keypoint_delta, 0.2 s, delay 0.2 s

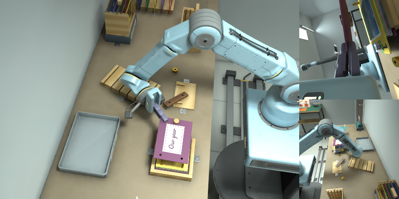R 78 962 674, 54 13 -83, -2 99 14, 2. Camera 1859, 2 78 62, 100 -3 0

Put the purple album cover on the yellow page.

R505524491500496502502487500
